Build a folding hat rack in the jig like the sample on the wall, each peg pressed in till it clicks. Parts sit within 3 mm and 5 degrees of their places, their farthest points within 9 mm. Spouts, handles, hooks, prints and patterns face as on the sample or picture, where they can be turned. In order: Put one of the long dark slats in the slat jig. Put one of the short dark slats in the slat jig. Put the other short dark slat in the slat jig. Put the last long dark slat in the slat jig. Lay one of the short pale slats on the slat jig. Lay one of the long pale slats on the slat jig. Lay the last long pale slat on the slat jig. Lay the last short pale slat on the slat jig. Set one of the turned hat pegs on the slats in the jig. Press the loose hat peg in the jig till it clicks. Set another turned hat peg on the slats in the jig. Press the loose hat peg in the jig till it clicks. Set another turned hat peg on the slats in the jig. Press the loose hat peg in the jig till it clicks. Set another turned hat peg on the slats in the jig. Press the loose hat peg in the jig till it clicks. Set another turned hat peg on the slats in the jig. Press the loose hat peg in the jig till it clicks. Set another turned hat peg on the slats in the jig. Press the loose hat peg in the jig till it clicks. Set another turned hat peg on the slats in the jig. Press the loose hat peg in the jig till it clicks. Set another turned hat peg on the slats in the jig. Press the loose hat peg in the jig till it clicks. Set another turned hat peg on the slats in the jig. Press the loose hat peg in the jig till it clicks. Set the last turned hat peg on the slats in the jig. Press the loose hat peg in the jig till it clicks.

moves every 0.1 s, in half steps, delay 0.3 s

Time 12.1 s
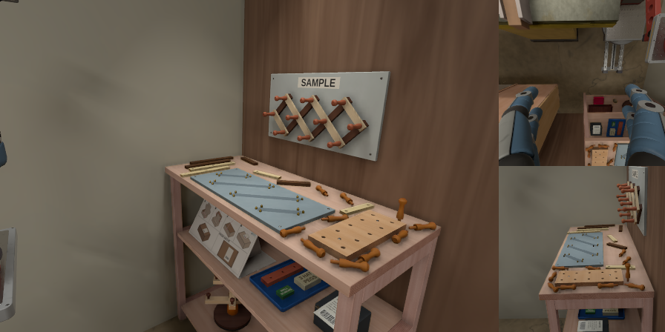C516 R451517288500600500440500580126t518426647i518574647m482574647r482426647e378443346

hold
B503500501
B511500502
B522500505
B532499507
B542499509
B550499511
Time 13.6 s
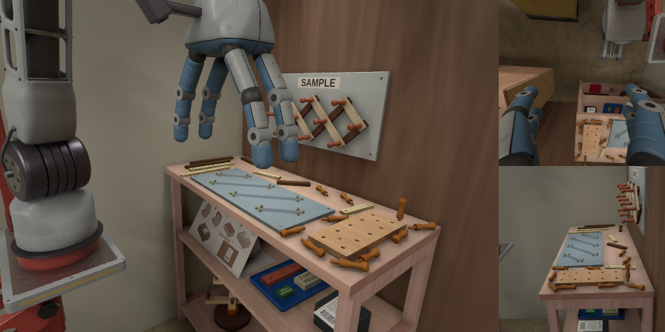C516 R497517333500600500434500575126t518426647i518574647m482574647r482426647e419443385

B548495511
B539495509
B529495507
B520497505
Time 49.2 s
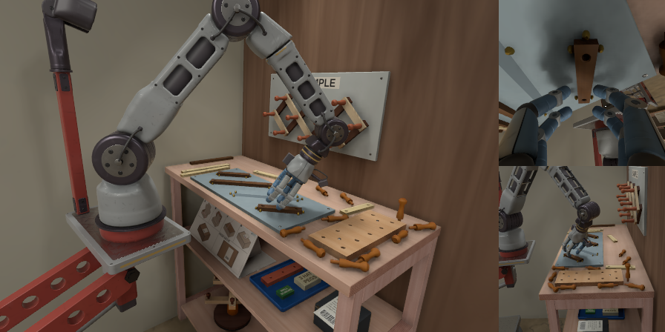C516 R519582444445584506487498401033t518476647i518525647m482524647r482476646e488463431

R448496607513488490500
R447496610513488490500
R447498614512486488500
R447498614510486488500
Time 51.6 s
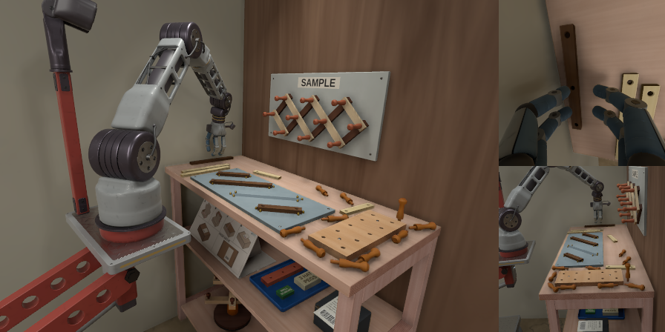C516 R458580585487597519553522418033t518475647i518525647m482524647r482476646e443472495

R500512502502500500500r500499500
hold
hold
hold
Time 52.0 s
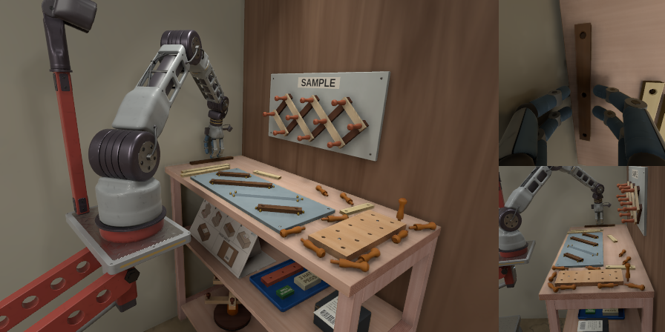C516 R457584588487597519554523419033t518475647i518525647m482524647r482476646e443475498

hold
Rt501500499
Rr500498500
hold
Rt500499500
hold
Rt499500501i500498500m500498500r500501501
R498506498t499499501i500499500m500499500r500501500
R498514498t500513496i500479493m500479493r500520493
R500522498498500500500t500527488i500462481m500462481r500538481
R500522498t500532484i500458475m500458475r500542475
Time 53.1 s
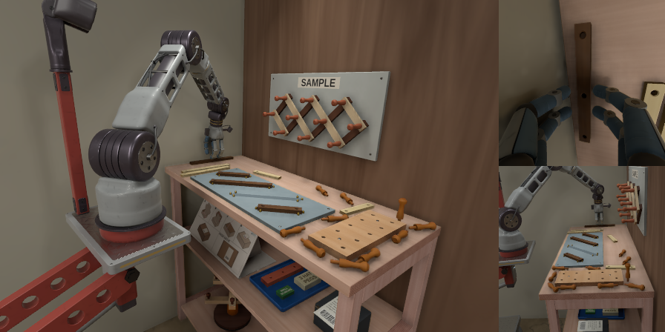C516 R457585588487597520554524419031t518476647i518524647m482523647r482476647e443475498

R501518496t500490504i500515506m500515506r500486506
R505512491
R508506489
R500500500i500515505m500516505
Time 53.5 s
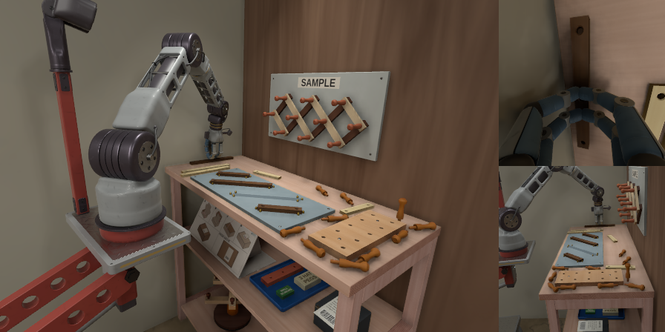C516 R457589588487597519554523419000t518491642i518503639m482505641r482494641e443477500

hold
Ri500503501m500503501
Ri500499500m500499500
Ri500499500
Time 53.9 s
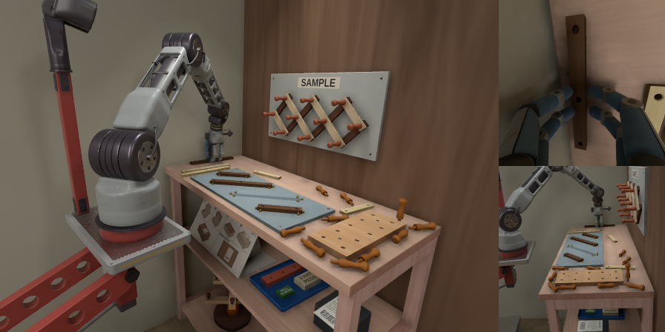C516 R457589587487597519554523419026t518479646i518521647m482522647r482480646e444477499

R500500500
R502502500
R504504497
R508504489
R515504477
R520504471
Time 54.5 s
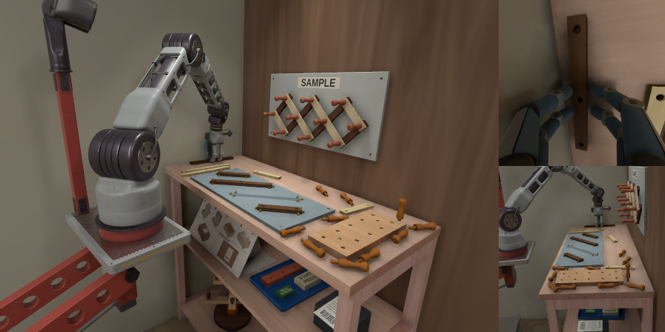C516 R457590587487597519554523419026t518479646i518521647m482521647r482479647e444477499

R522502470
R518504473
R515502479r500503500
R508498489495500497500
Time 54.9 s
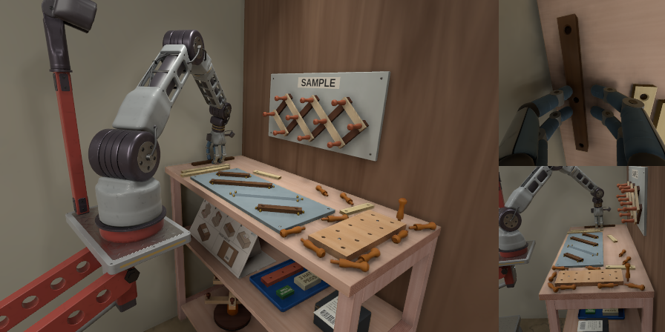C516 R461590582487597520554524419026t518479646i518521647m482521647r482477647e446474496

R502490498489498492500r500504499
R495484505479498485500r500504499
R493480507473500480500r500501500
R495484507477502483500r500499500
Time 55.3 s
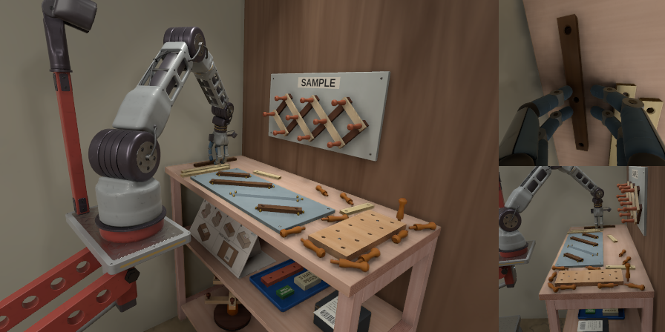C516 R463589579488598517554521419026t518479646i518521647m482521647r482478647e446473495

R499492504
R500496500498500498500
hold
R500500500
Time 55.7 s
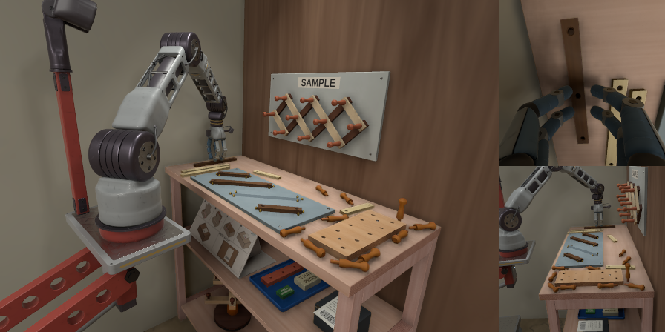C516 R462586580500600501556501417026t518479646i518521647m482521647r482480646e442476500

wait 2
R499506504498496500500t500497500i500503500m500503500r500497500
R497512509498492498500r500496500
R495520509500490498500i500503500m500503500
R497524507500492500500
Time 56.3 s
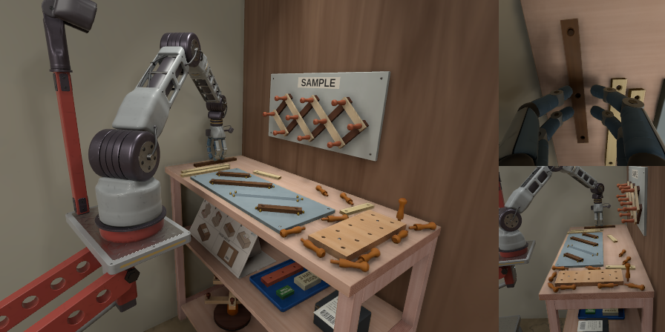C516 R462586580500600501556501417026t518479646i518521647m482521647r482479646e442477500

R499522504
R500514502
R500506500
R500504500
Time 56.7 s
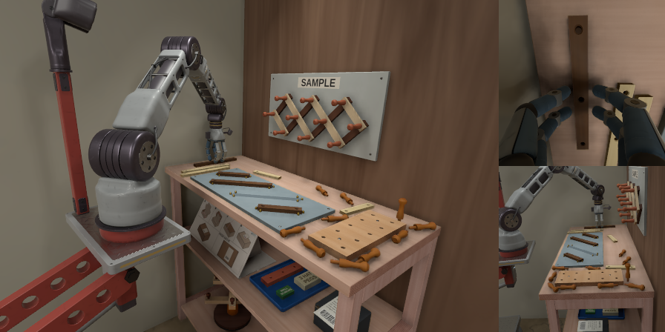C516 R462590581500600500561500421032t518476646i518524647m482524647r482475646e442480503

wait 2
Rt500503500i500497500m500497500r500503500
R500506500t500504500i500495500m500495500r500504500
Rt500504500r500504500
Rt500504500i500495500m500495500r500504500
Ri500496500r500504500
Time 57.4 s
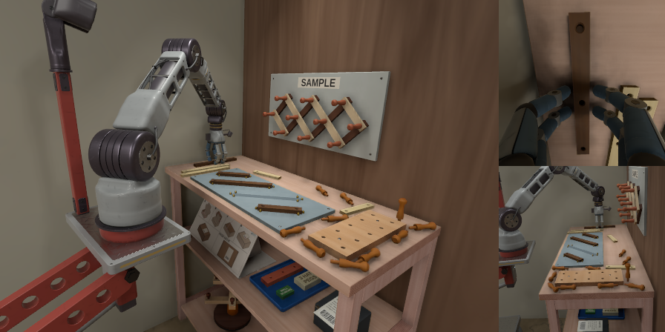C516 R462591581500600500561500421032t518476646i518524647m482524646r482476646e442480503

Rt500508497i500487496m500488496r500512496
Rt500520491i500471486m500471486r500528487
Rt500528485i500460477m500461477r500538478
Rt500525487i500464480m500465480r500535481
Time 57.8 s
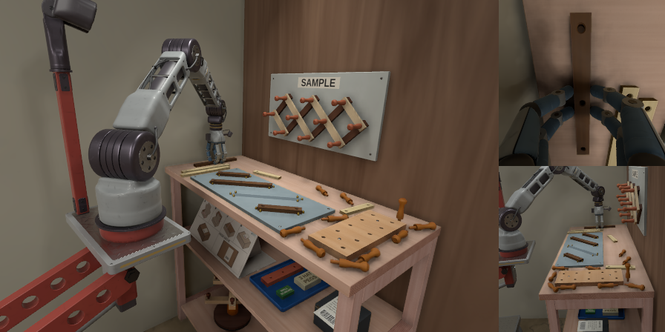C516 R462591581500600500561500421023t518481646i518520646m482520646r482480646e442480503

Rt500524488i500466482m500466482r500534482
Rt500523489m500467483r500533483
Ri500467483r500532483
Rm500468483
Ri500468483
R500500500
R500494500t500522490i500468484m500469484r500531484
R502484498
R503472493
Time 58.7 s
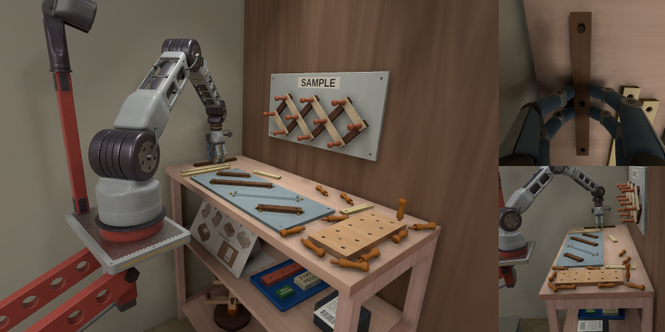C516 R462591581500600500561500421017t518484645i518517645m482517645r482483645e442480503

R511468478500504500500
R521468456500508500500
R535474430500514500500i500469485m500470485r500530485
R546486408500520500500t500521490i500470485
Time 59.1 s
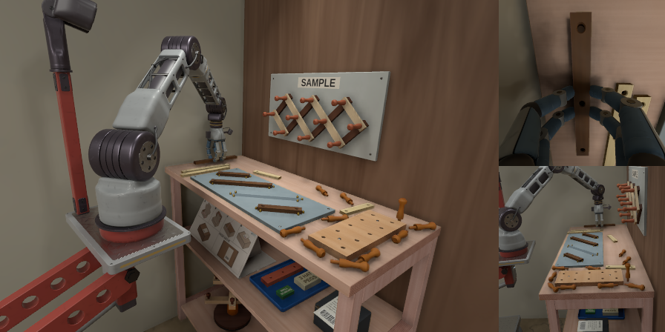C516 R463586579500600500560500420018t518484645i518517645m482517645r482483645e442477500

R554494392498524500500r500529485
R556496384498524500500m500471485
R558496381500524500500
R558496381500524500500
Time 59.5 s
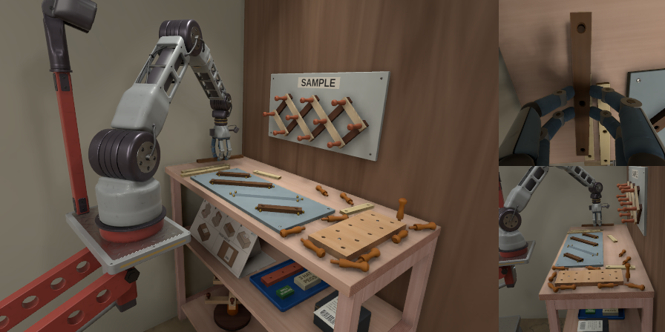C516 R470583563500600500551500414018t518484645i518517645m482517645r482483645e444469491

R558498381498524498500
R558498381498526498500
R558496383498526500500
R560496383498524500500
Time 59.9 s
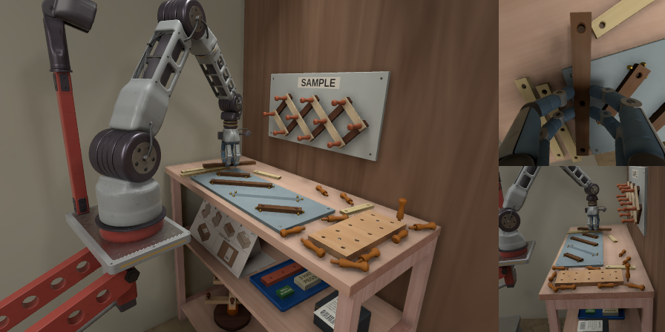C516 R484582534500600500532500405018t518484645i518517645m482517645r482483645e450457472

R558498381498524500500
R558498381498524500500
R558496383500524498500
R558498381498526498500
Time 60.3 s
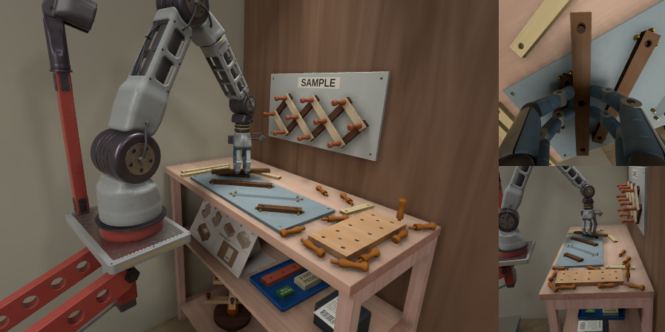C516 R496582508499600500513500401018t518484645i518517645m482517645r482483645e454451458

R555498388498524498500
R551502399498520500500
R542504418498516500500
R530508445498512498500
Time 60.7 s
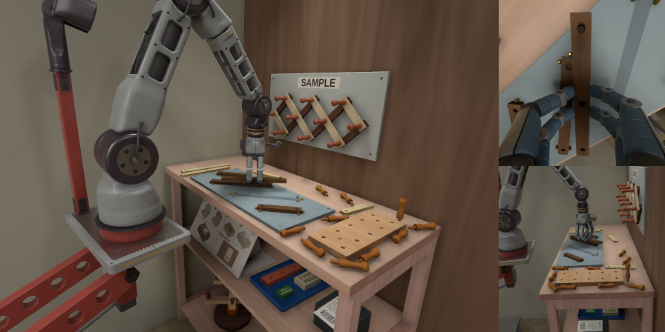C516 R508581482500600500494500400018t518484645i518517645m482517645r482483645e457448446

R515506469500506498500
R506504489
hold
R500502502498500500500
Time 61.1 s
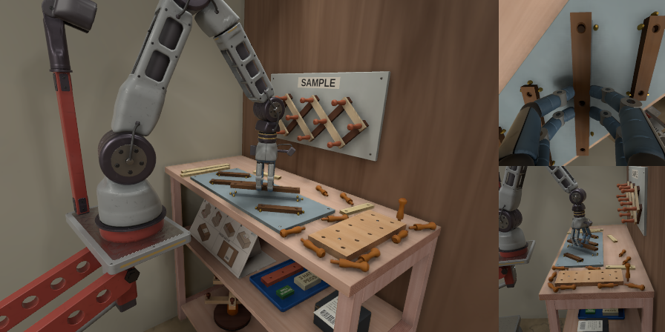C516 R514583469500600500485500401018t518484645i518517645m482517645r482483645e459448441

R500500500
hold
hold
hold
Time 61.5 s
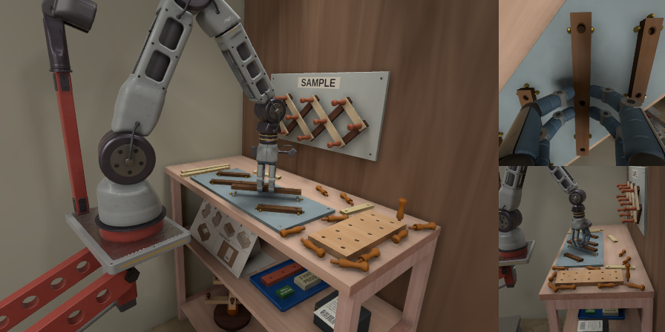C516 R514583468500600499485499401018t518484645i518517645m482517645r482483645e460449441

R500506500
R500512500500500498500
R500518500500498498500
R500520500
R502518500
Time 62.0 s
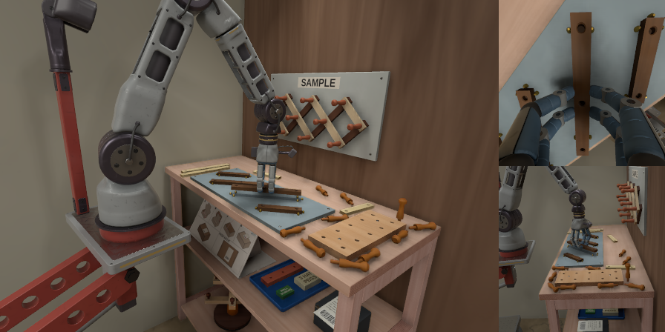C516 R514584468500600499485499401018t518484645i518517645m482517645r482483645e461449442

R500510500
R500504500
R500502500
hold
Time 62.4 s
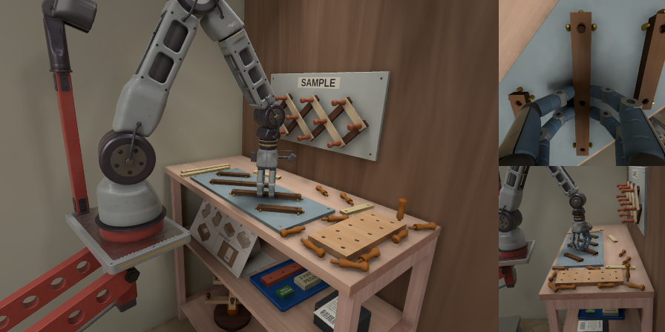C516 R514588468501600499486499401018t518484645i518517645m482517645r482483645e463450443

hold
Rt500516493i500476489m500477490r500523490
Rt500506498i500492497m500492497r500508497
Rt500499500i500500501m500500501r500500501
Ri500501500m500501500r500499500
Rt500499500
Ri500500499m500500499r500500499
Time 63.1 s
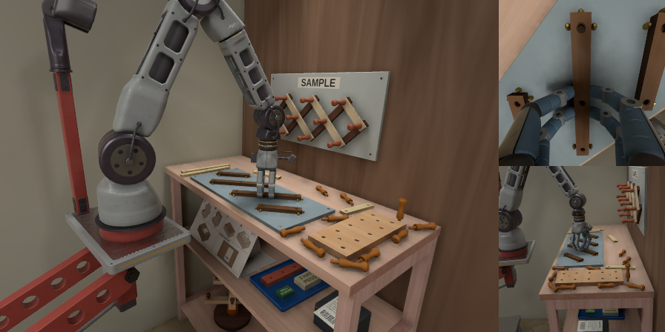C516 R514588468501600499486499401019t518483646i518518646m482518646r482482645e463450443

Rt500498499i500502499m500502499r500498499
Rt500496500i500503500m500503500r500497500
Rt500497500i500503500m500503500r500497500
Rt500498501
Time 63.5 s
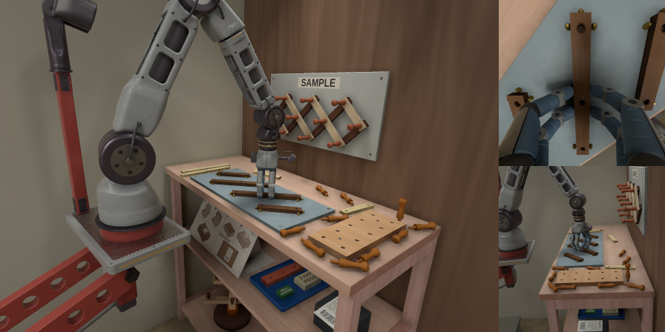C516 R514588468501600499486499401023t518481646i518520646m482519646r482481646e463450443

Rt500498501i500502501m500503501r500498501
Ri500502501r500498501
Rt500498500r500498501
Ri500501500
Rt500499500m500501500r500499500
R500496500
R500492500
